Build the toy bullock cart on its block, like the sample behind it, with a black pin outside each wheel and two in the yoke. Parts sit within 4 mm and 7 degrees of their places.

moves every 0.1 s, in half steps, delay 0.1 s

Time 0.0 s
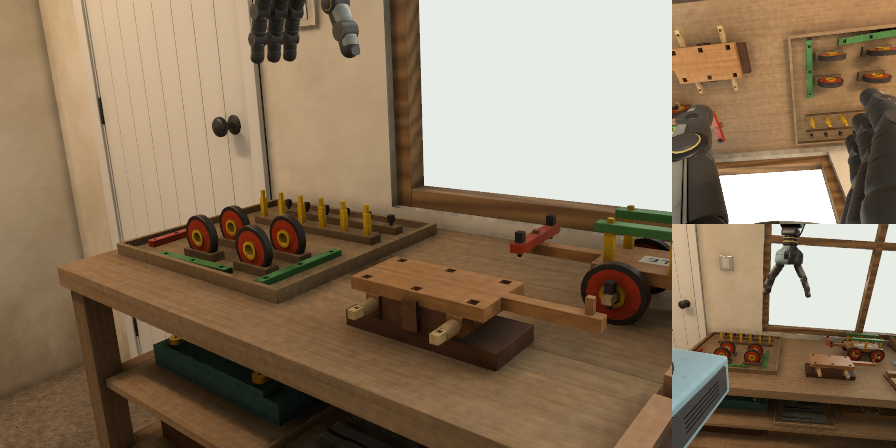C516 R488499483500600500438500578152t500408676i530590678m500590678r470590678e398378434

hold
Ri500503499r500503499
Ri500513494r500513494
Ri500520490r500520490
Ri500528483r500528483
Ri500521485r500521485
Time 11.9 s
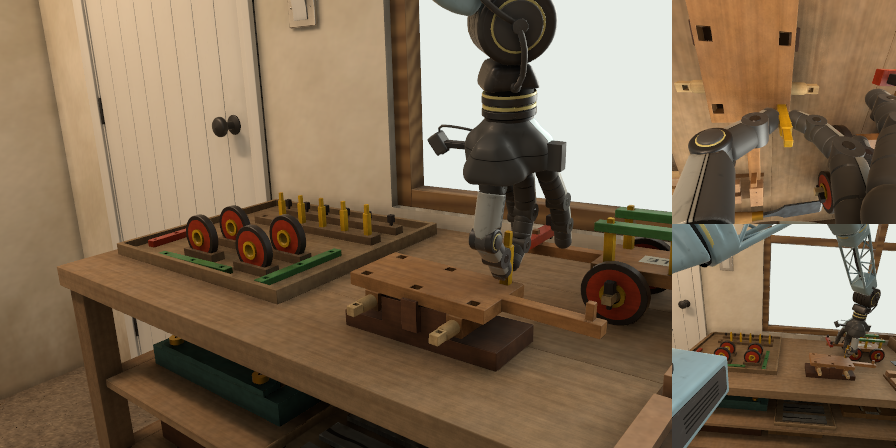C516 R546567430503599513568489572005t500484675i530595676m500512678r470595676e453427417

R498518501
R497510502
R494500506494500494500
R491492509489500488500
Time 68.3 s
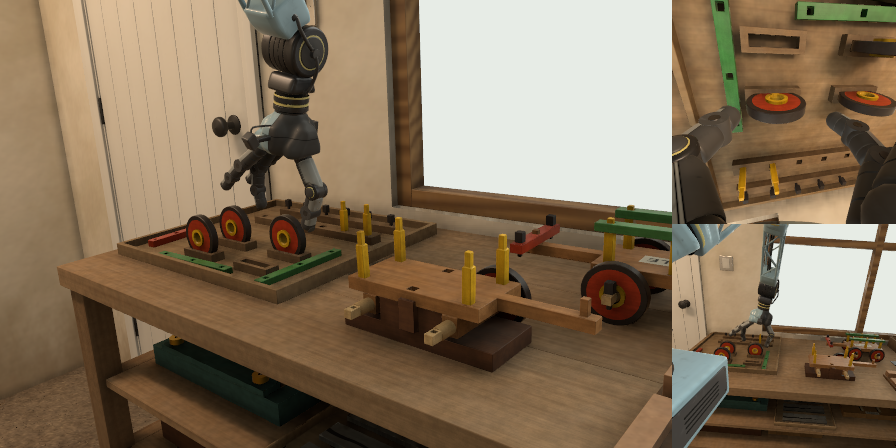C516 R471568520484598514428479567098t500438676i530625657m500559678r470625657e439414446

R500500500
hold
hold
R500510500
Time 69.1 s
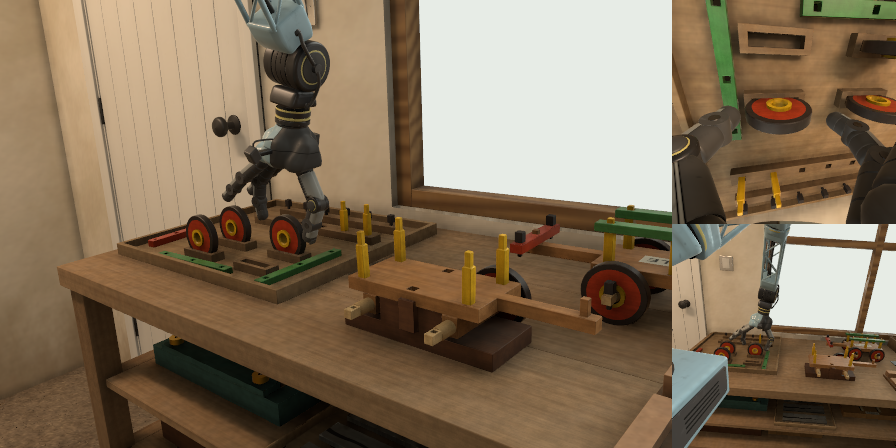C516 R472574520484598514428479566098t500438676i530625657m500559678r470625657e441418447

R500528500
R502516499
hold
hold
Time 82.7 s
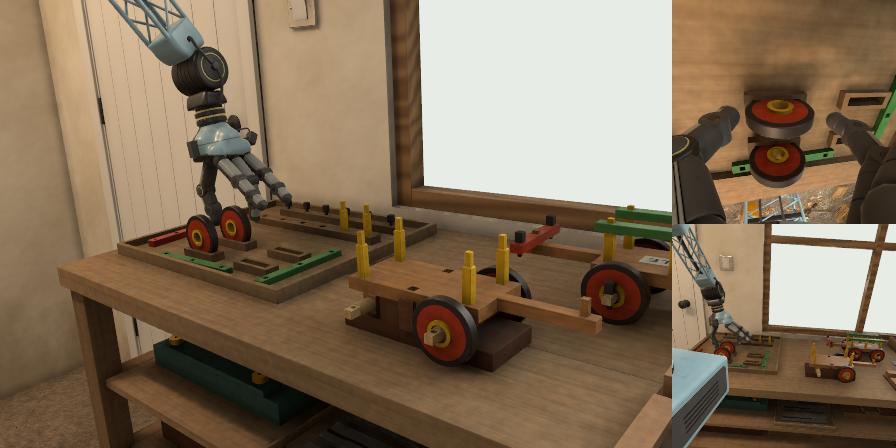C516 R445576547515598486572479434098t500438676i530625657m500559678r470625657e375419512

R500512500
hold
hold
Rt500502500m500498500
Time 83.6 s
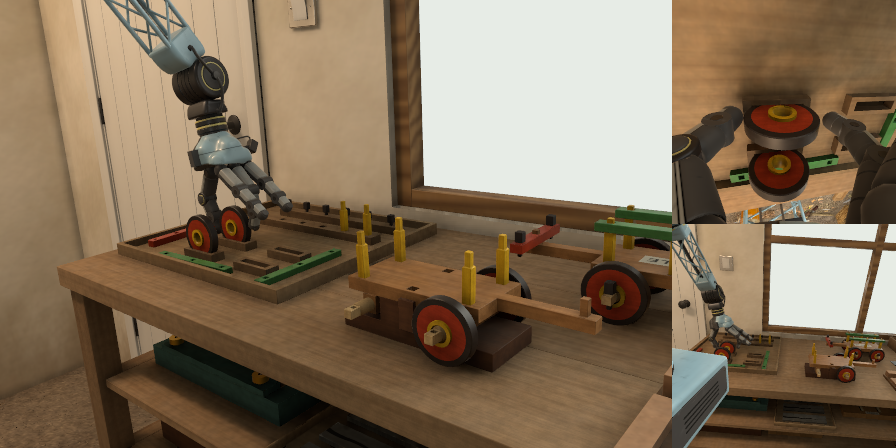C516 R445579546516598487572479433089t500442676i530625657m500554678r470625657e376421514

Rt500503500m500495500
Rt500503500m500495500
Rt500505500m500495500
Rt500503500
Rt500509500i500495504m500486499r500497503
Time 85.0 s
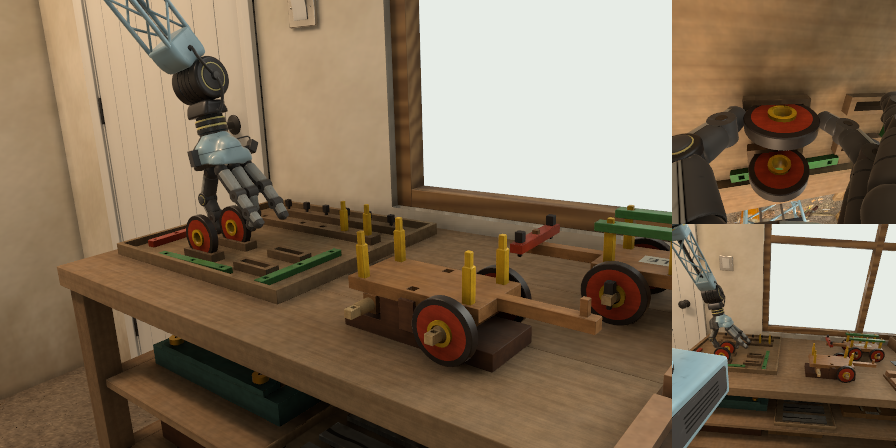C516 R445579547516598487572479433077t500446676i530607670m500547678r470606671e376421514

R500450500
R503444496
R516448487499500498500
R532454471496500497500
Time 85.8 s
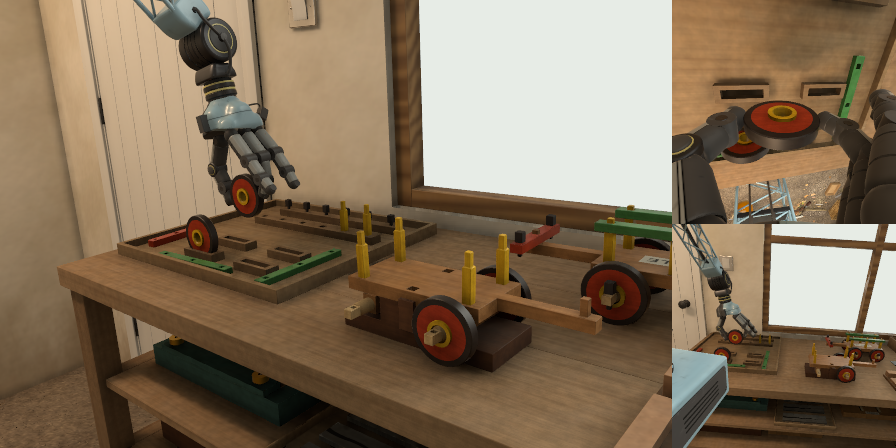C516 R455562537518597484571476434077t500446676i530599675m500547678r470603674e376410505

R594484414492502493500
R597488414491500491500
R599490411492500490500
R596492413492500490500e549510484
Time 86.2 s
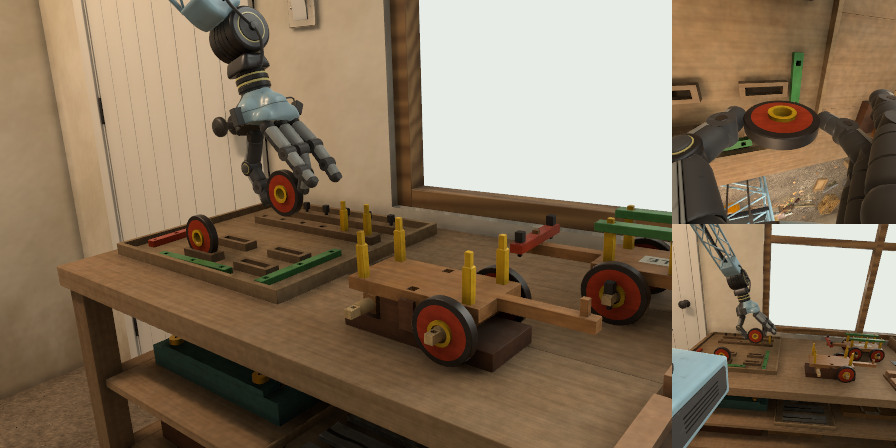C516 R475558519523595479569469435077t500446676i530599675m500547678r470603674e385410502

R596496413492502490500
R596498413491502491500
R596502413491500491500
R596502413492500490500
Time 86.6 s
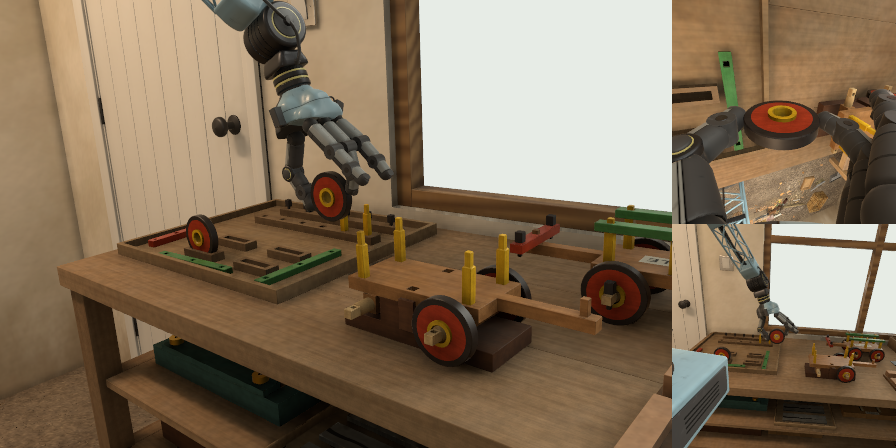C516 R495557500528592474567462436077t500446676i530599675m500547678r470603674e395413499

R596506413492500490500
R595508415492500490500
R586514420493500492500
R578518429496500493500
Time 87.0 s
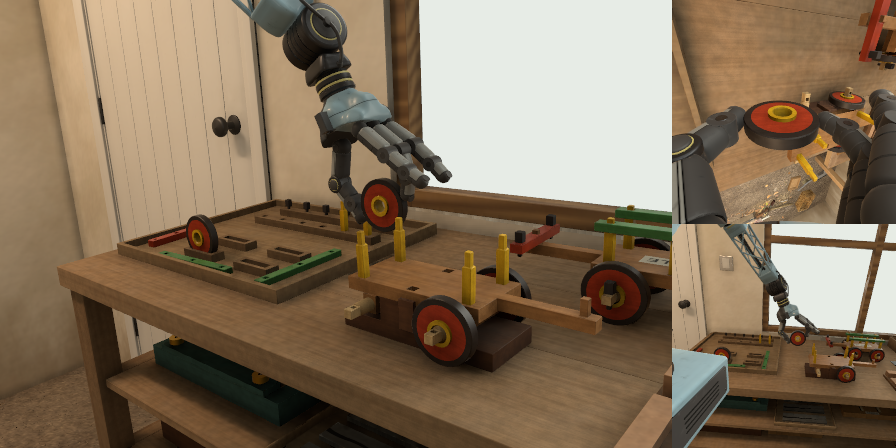C516 R515558482533589468565454439077t500446676i530599675m500547678r470603674e407420496

R562524443497500495500
R547526458497500495500
R526530476498500497500
R510528490
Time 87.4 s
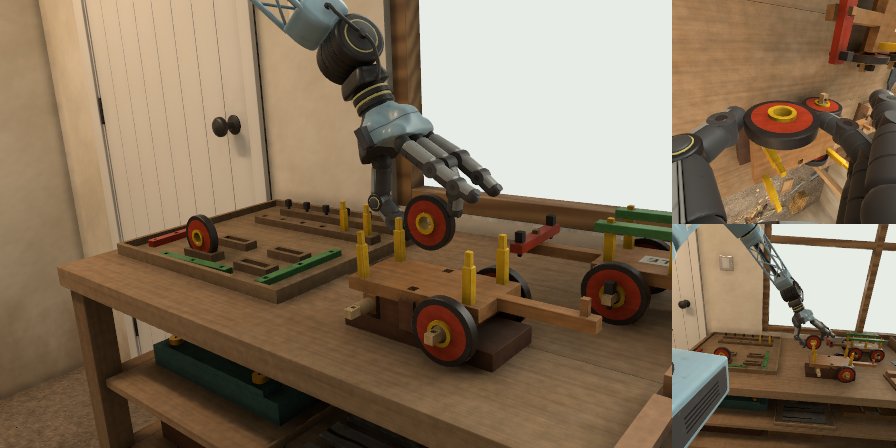C516 R529563469536587466563451440077t500446676i530599675m500547678r470603674e418427493

R502518499
R500506500
hold
hold
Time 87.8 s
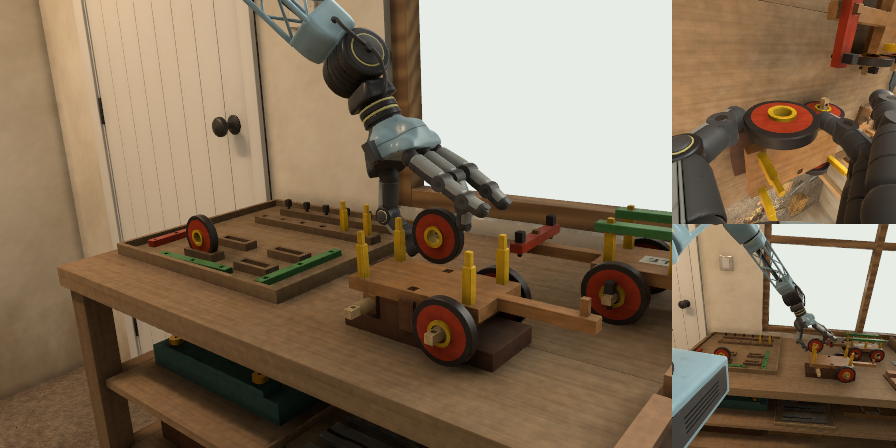C516 R531567468536587465563450440077t500446676i530599675m500547678r470603674e420430494

R502512503
R505524504500502500500
R504532503
R503534501500502500500
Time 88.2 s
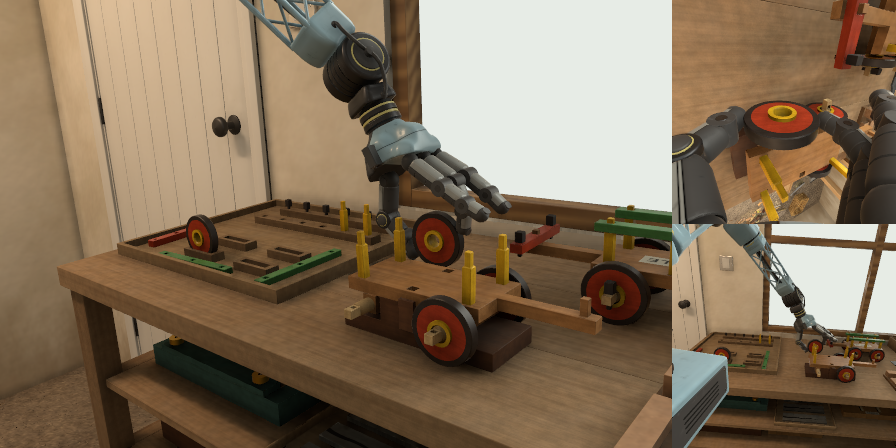C516 R531569469536587465562450440077t500446676i530599675m500547678r470603674e421432494

R500532500
R500534500
R500530500
R499526498
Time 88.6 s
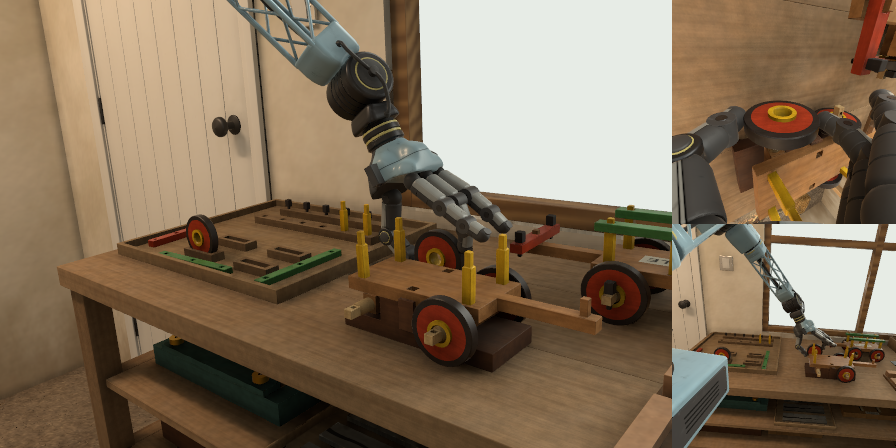C516 R531577469536587465562450439077t500446676i530599675m500547678r470603674e423437496

R494514494
R491504491
R489498488
R485498485
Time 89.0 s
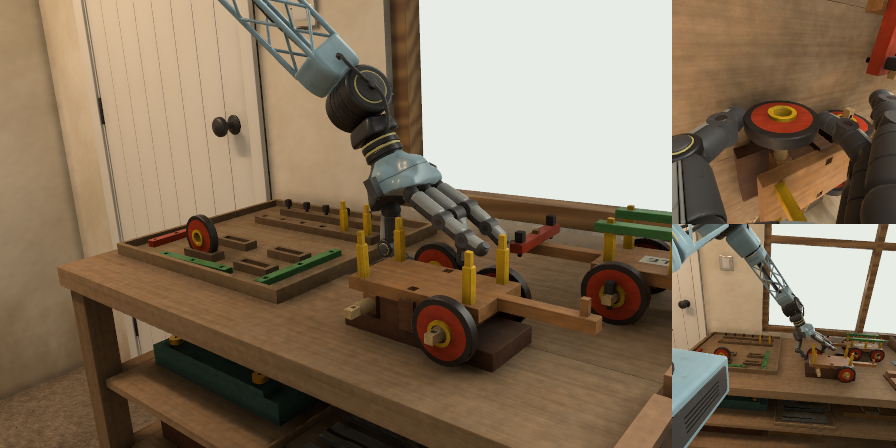C516 R530580468536587465562450439077t500446676i530599675m500547678r470603674e423439496

R484500484
R483498482
R482500480
R482500480
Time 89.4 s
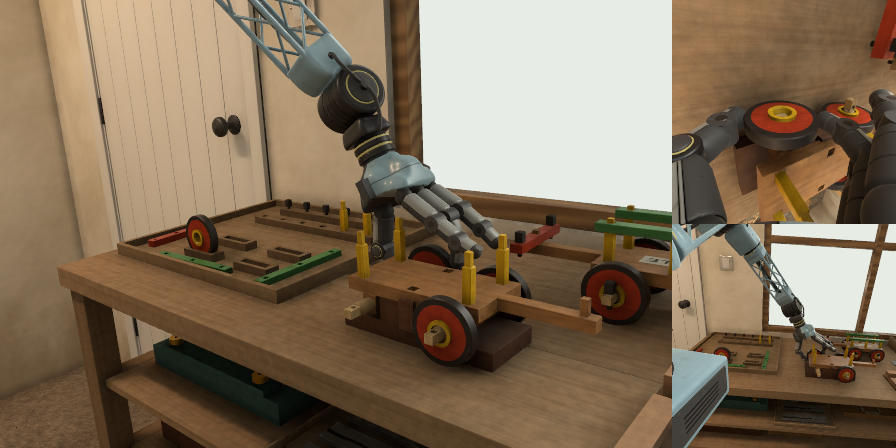C516 R527580465536587465562450439077t500446676i530599675m500547678r470603674e422437496

R483500482
R486498487
R491500491
hold
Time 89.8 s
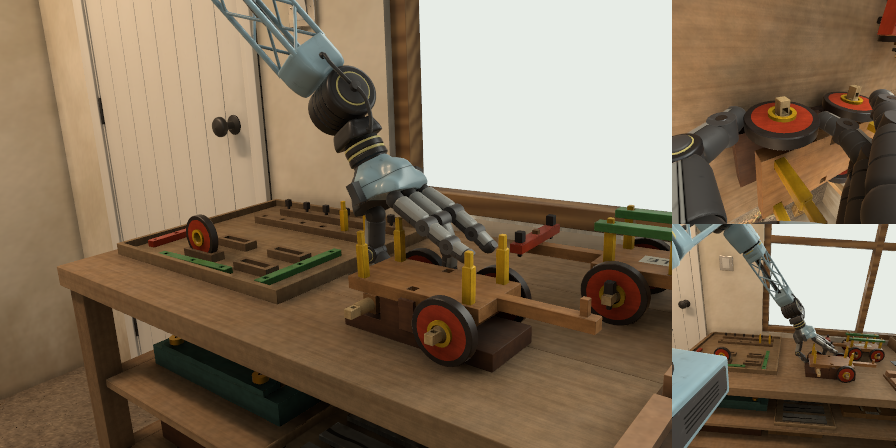C516 R524580461536587465562450439077t500446676i530599675m500547678r470603674e422435496

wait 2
Rt500510499m500485498r500503498
Rt500499500m500499500r500501500
Rm500501500
hold
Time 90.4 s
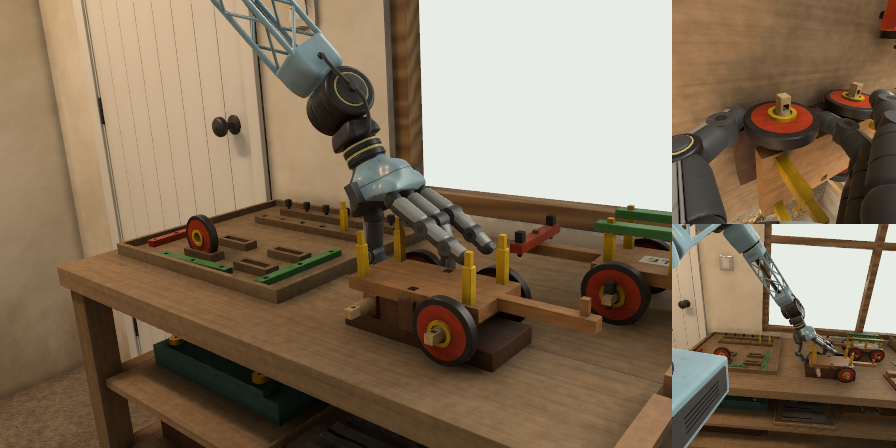C516 R523580461536587465562450439079t500445676i530599675m500548678r470602674e422435496

Rt500499500m500501500r500501500
Ri500502499m500501500
Rt500495500i500505497m500505500r500503498
Rt500491500i500514491m500510500r500509494
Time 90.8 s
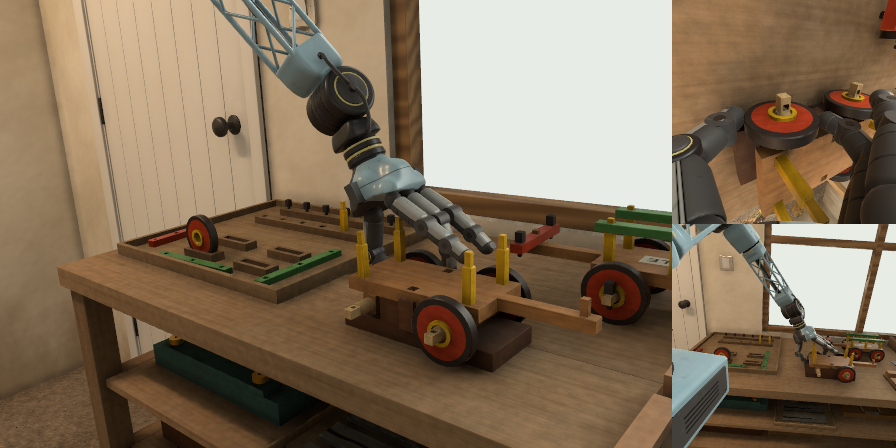C516 R523580461536587465562450439083t500444676i530599675m500550678r470604673e422435496

Rt500491500i500515491m500510500r500516489
Rt500495500i500515490r500513491
Rt500499500i500513490r500507495
Rt500502500r500505496
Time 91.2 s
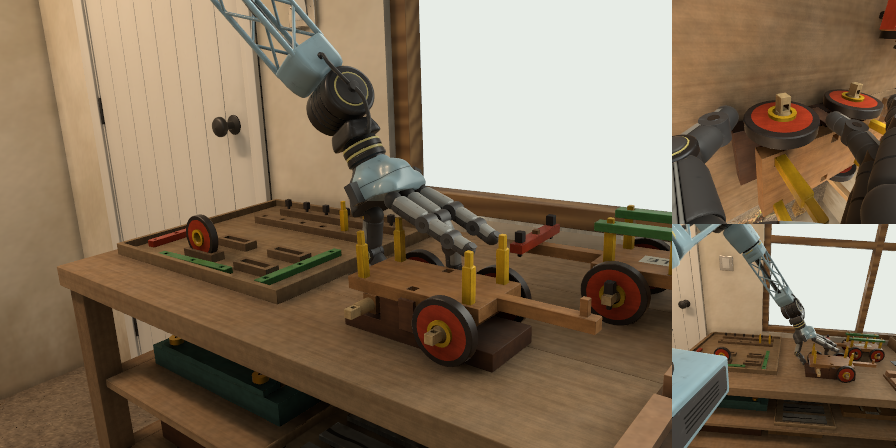C516 R523580461536587465562450439100t500436676i530615665m500559678r470615666e421435496

Ri500505495r500505495
Rt500501500i500504496
Ri500504496r500505496
Ri500503497r500503497
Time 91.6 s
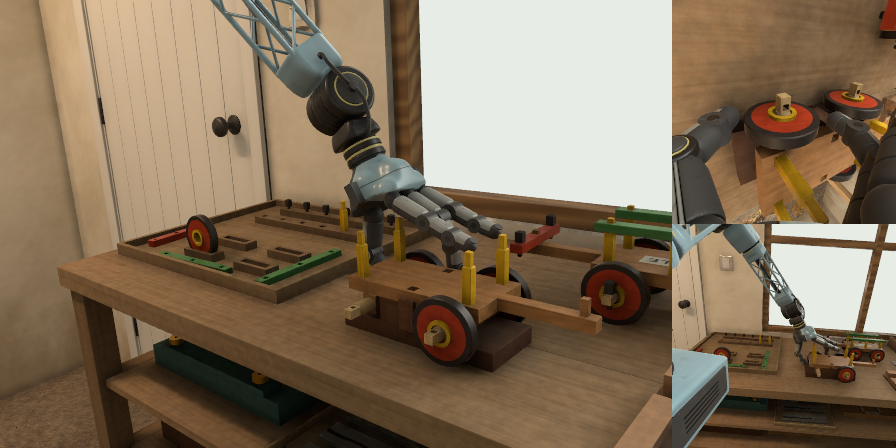C516 R523580461536587465562450439100t500437676i530620661m500560678r470618663e421435496

hold
R496490505r500505496
R490472510i500503497r500508493
R482456517i500503497r500509492e474462498
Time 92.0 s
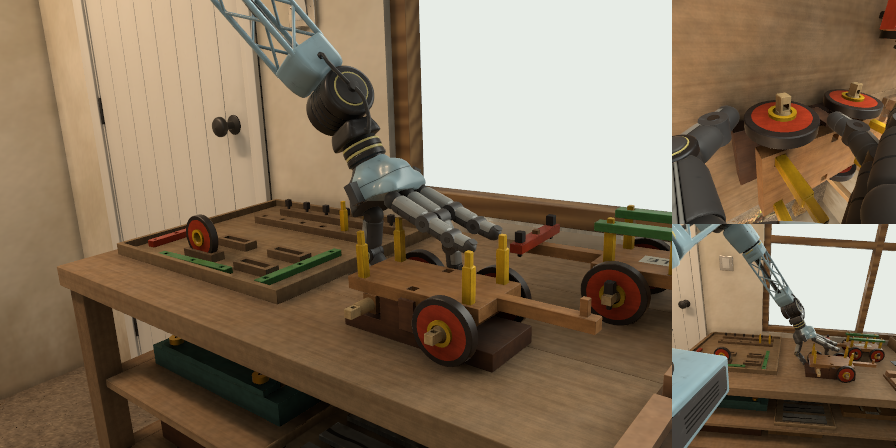C516 R523580461536587465562450439100t500437676i530619662m500560678r470617664e421435496

R476446523i500503497r500505496
R470440528t500501500i500507494m500499500r500504496
R462434535501500502500r500502498
R446434544503500505500i500508493
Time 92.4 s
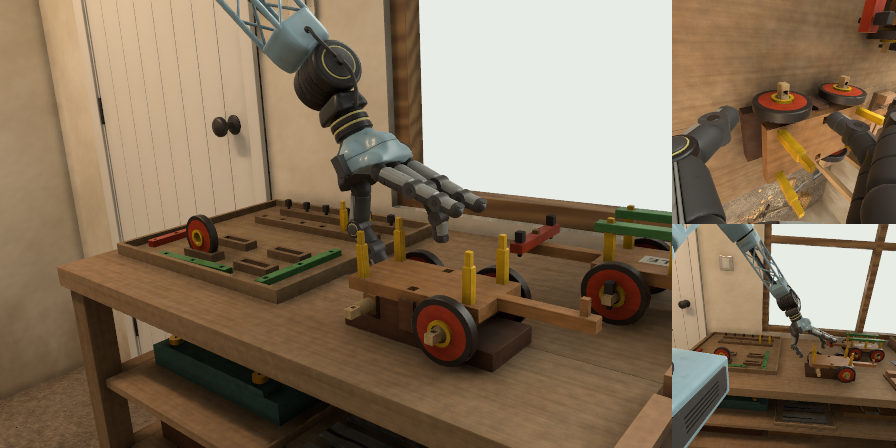C516 R519569465536587465562450439100t500437676i530618663m500560678r470624658e414426496

R431436557506500506500i500503497
R416446567507500508500
R407456575505500509500
R402468575505500509500
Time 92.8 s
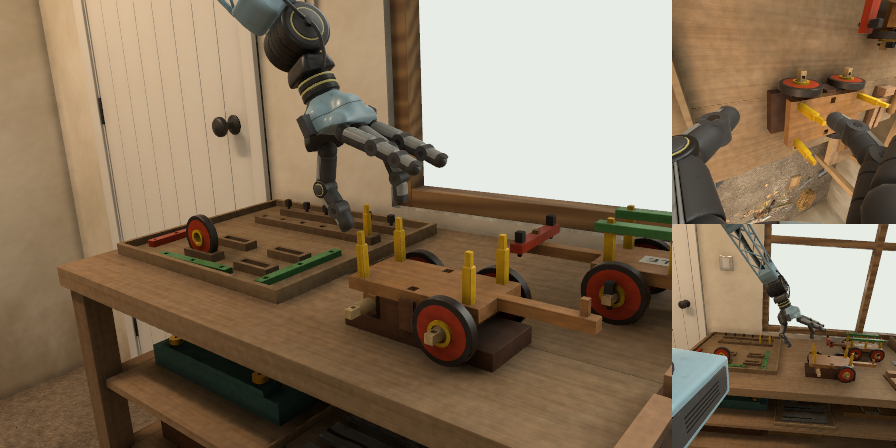C516 R505556477533589469563454438099t500438676i530624657m500560678r470625657e400413495

R399476574506500510500
R398484575508498510500
R398490575508498510500e445466492
R396498576508500510500e449472494
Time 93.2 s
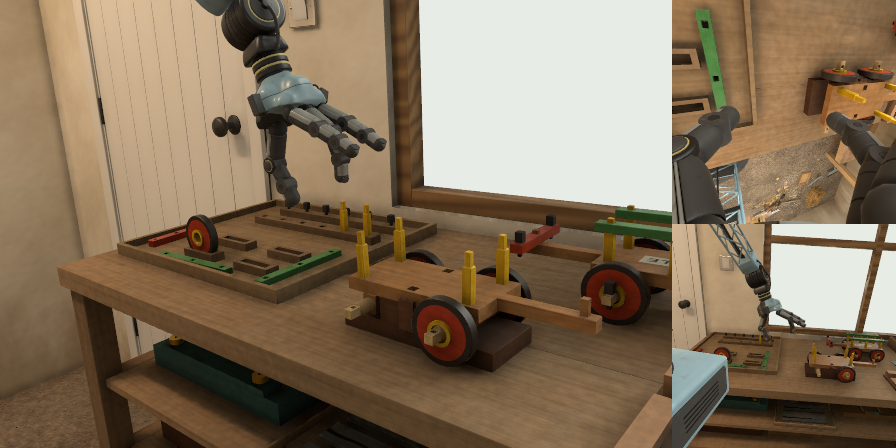C516 R484551492529592473566461436099t500438676i530624657m500560678r470625657e386404495

R398502575508500510500e452478497
R397508573508500510500
R399512574508498510500
R399520574508498510500
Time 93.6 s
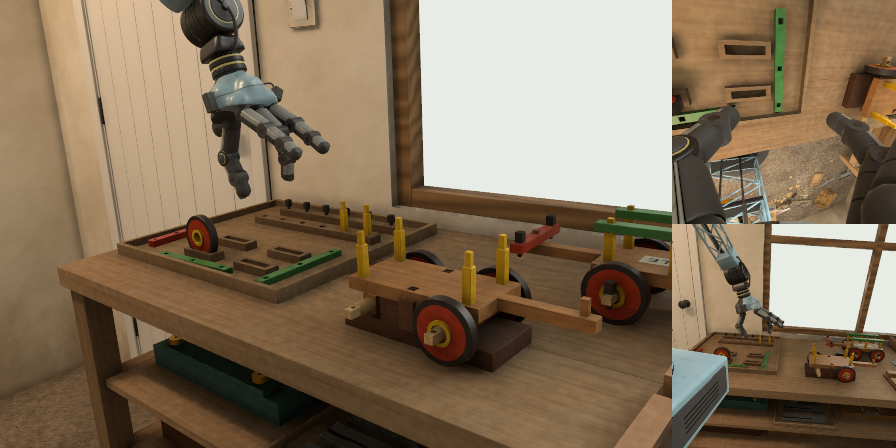C516 R462551508523595478569468435099t500438676i530624657m500559678r470625657e375399495

R400526571507500508500
R406532566507500508500
R417538557506500506500
R436542545506498506500
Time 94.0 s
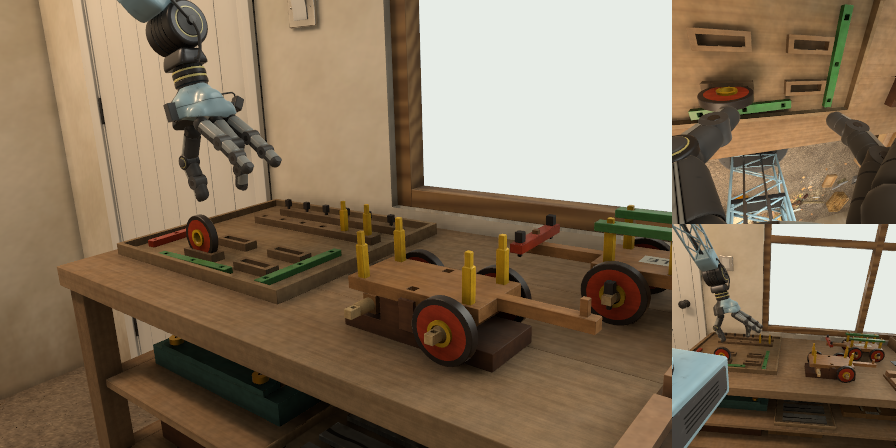C516 R441556523519597483571475434099t500438676i530624657m500559678r470625657e366399498

R453546535
R471544523502500503500
R485538510
R497526502503500501500
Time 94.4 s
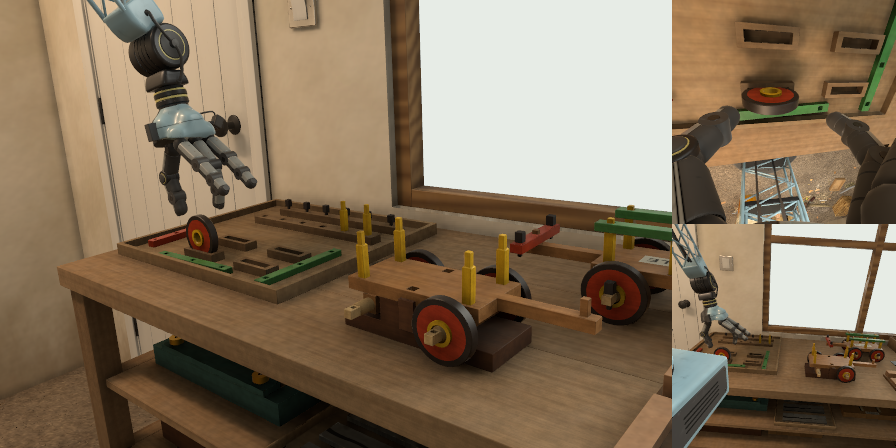C516 R431565531516598485572478434099t500438676i530624657m500559678r470625657e363404504

hold
hold
R500500500
hold
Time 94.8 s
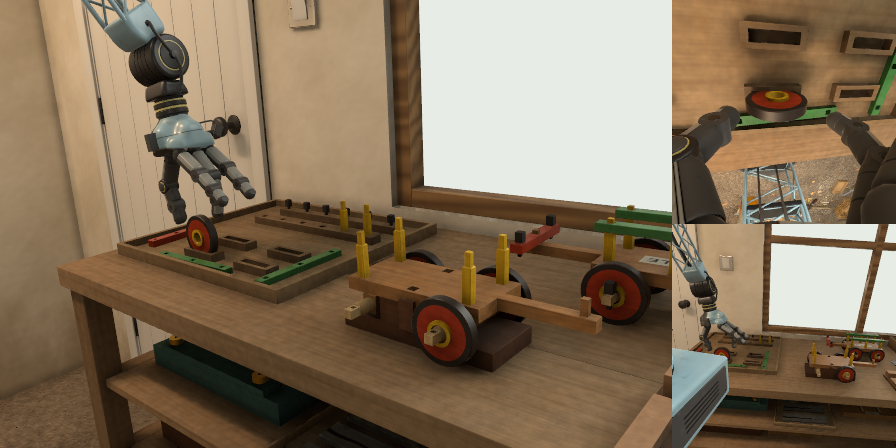C516 R430569531516598486572479433099t500438676i530624657m500559678r470625657e365406505

R502508499
R502520499
R499534498
R499540498
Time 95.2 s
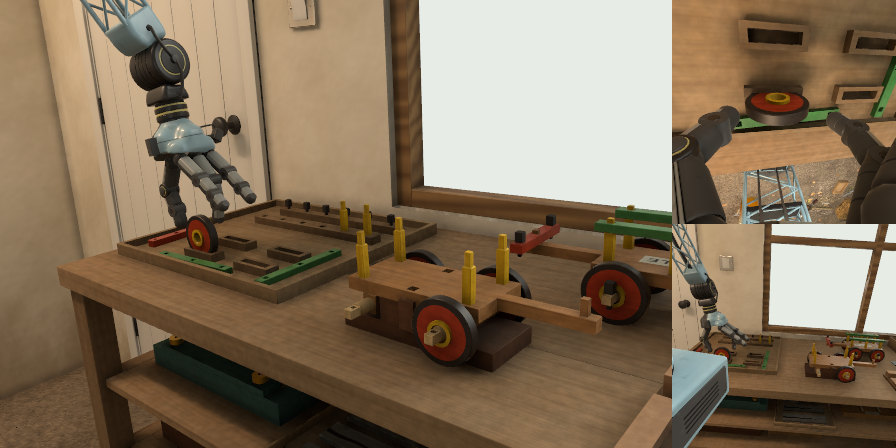C516 R430572531516598486572479433099t500438676i530624657m500559678r470625657e365407506

R499538498501500502500
R500530500
R502518499
R499508498
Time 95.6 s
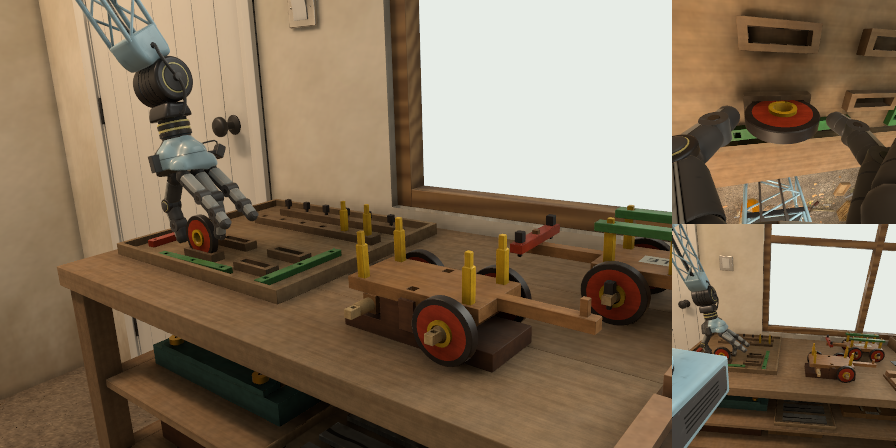C516 R430579531515598486572480433099t500438676i530624657m500559678r470625657e368412509

R500502500
hold
Rt500503500m500497500
Rt500505500m500495500
hold
Rm500495500
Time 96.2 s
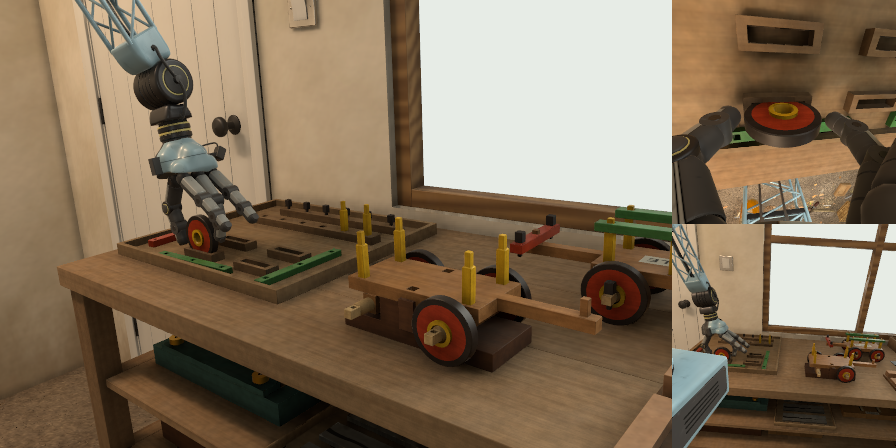C516 R430579531515598486572480433094t500440676i530624657m500557678r470625657e369413510

Rt500502500m500495500
Rt500502500m500495500
Rt500503500m500495500
Rt500503500m500495500
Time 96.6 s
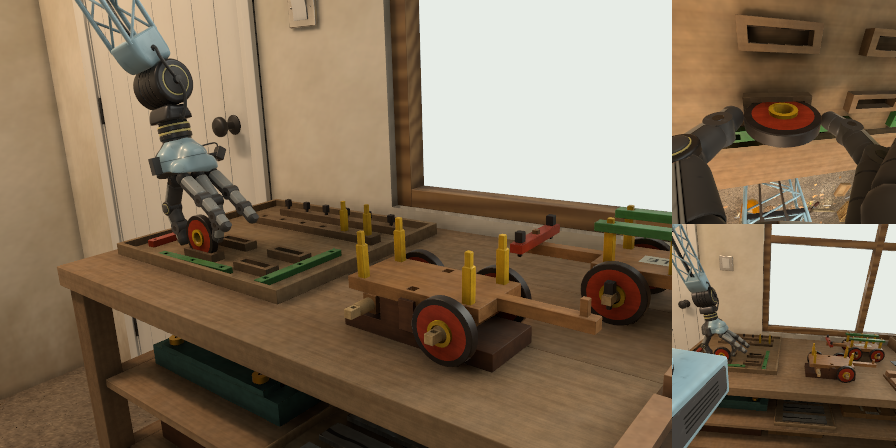C516 R430579531515598486572480433086t500443676i530624657m500551678r470625657e369413510

Rt500505500m500495500
Rt500501500m500499500
Rt500507500i500497503m500489499r500497503
Rt500514499i500493506m500478496r500493506
Rt500519498i500493506m500472494r500493506
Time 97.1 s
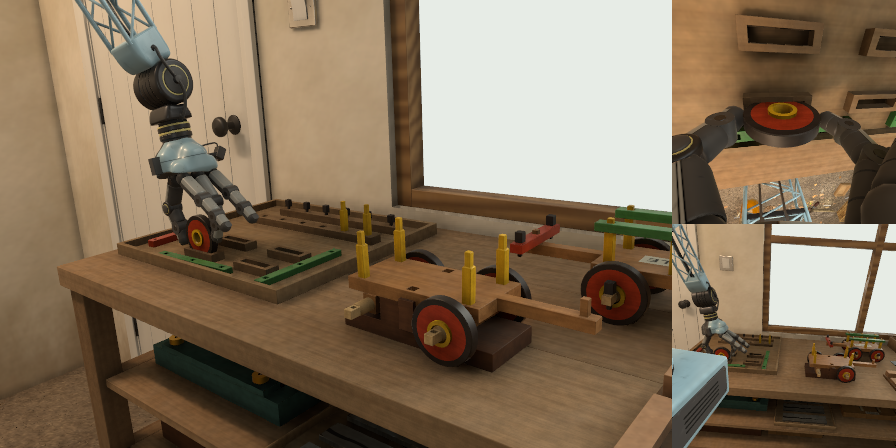C516 R430579531515598486572480433080t500445676i530624657m500548678r470624657e369413510

Ri500492506r500492506
Rt500521498i500492506m500472495r500492506
Rt500520498i500492506r500492506
Ri500492505r500492505
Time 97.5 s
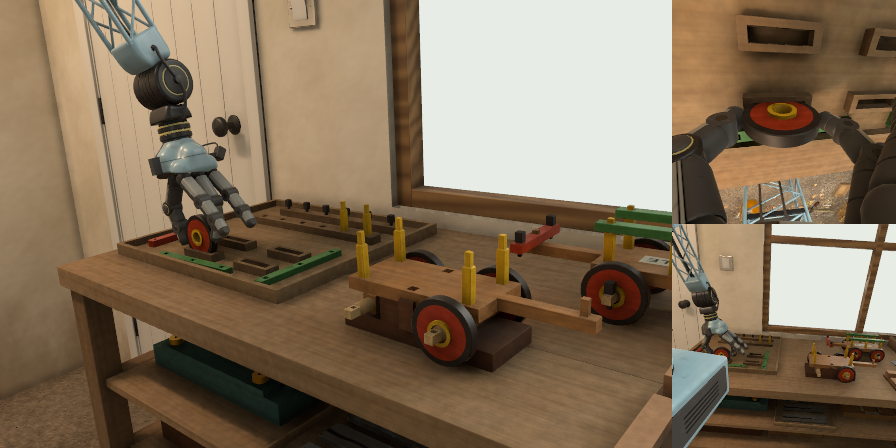C516 R430579531515598486572480433078t500446676i530615665m500547678r470615665e369413510

Ri500492505m500471494r500492505
Ri500492505r500493504
R500490500i500492504r500492504
R500474500
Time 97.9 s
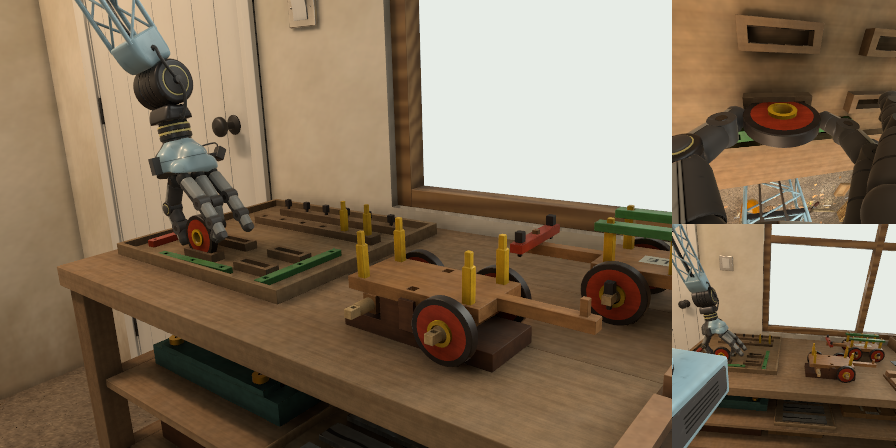C516 R430579531515598486572480433078t500446676i530605672m500547678r470605671e369413510

R499456498i500496502r500494503
R499446498i500495502r500494503
R505440493
R513438479499500498500
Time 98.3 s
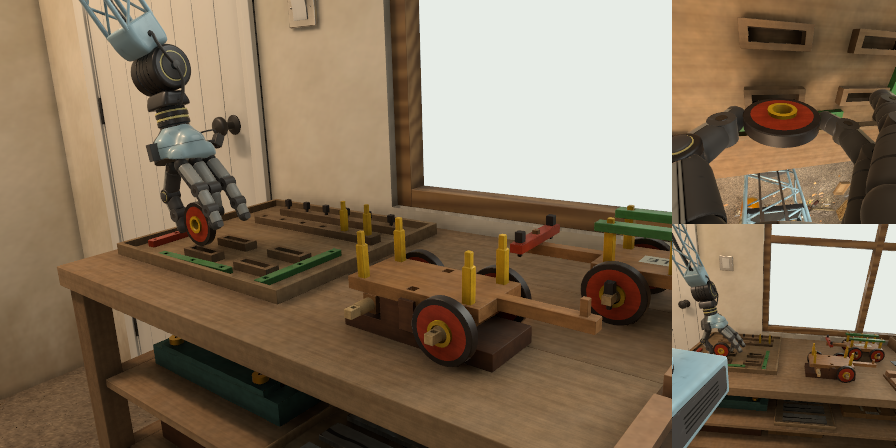C516 R430572531515598487572480433078t500446676i530598675m500547678r470597675e366408506

R528434455498500497500
R542436431495500496500
R553440411493500495500
R559448401493500495500
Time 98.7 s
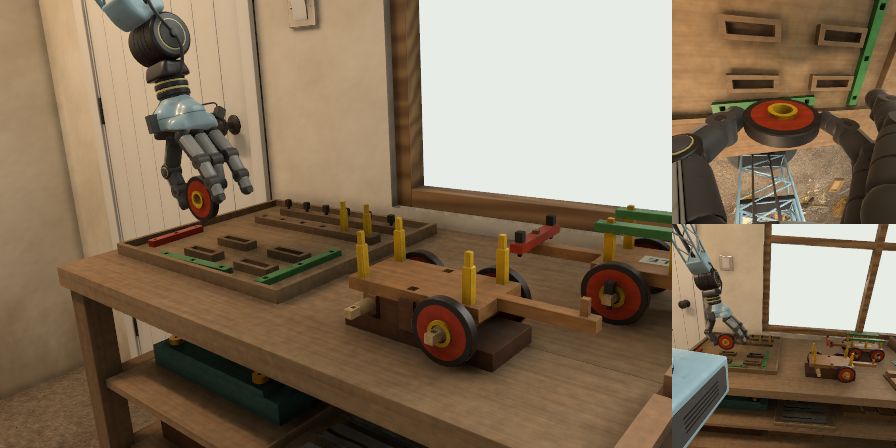C516 R435558523517597486571478434077t500447676i530595676m500547678r470595676e364398497

R560456398494502494500e520466454
R564462396494502494500
R564468393492502493500
R564472393492500493500
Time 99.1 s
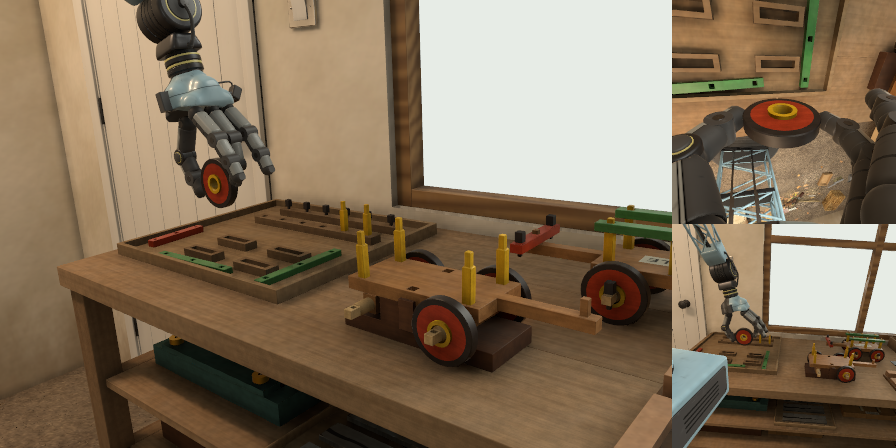C516 R448549501521596482570472434077t500446676i530595676m500547678r470595676e368391487

R564478393492500493500
R565484391492502493500
R565492391492502493500
R565498391493502492500
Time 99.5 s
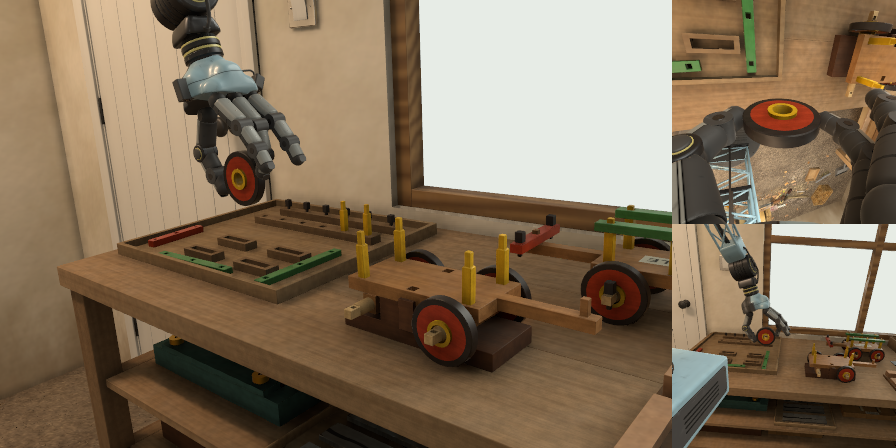C516 R462544479525594477568466435077t500446676i530595676m500547678r470595676e374388482

R565506391493500492500
R565514391493500492500
R563526394493502492500
R560540398493502492500
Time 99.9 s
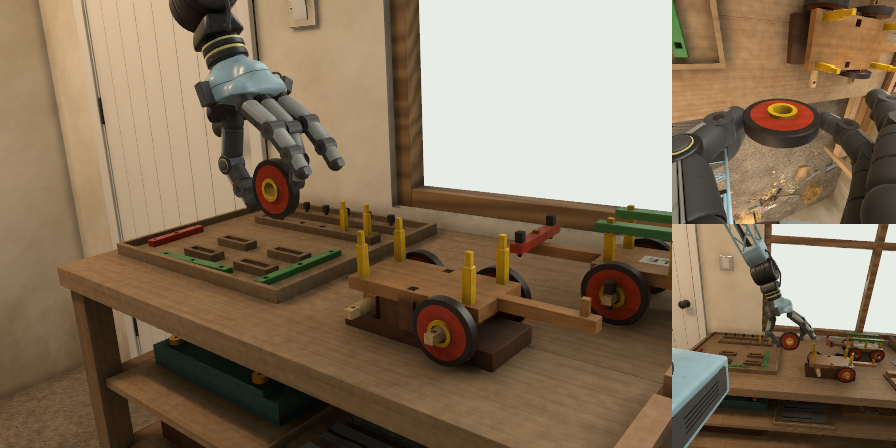C516 R475545456529592473566460437077t500446676i530595676m500547678r470595676e385390479

R558558406493500492500
R552574416493500492500
R540586432494500494500
R527592453494500494500
